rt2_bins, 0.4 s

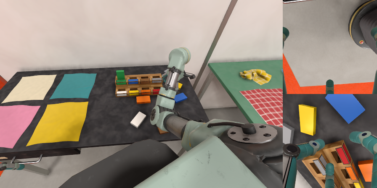R 488 -474 920, 20 -23 -95, -13 96 -26, 59, tips 0 -19 146, 40 23 147, -41 23 147. L 378 379 951, 0 0 -100, 0 -100 0, 142, tips 0 82 147, 71 -41 147, -71 -41 147. Base. Head -28 49. Camera 94 -36 1449, 58 -32 -75, -48 -88 0

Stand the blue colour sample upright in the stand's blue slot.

0 101 91 97 164 153 104 149 128 128 128 128 128 128 128 128 128 128 128 128 128 128 128 0 128 128 128 128 128 128 128 128 128 128 128 128 128 128
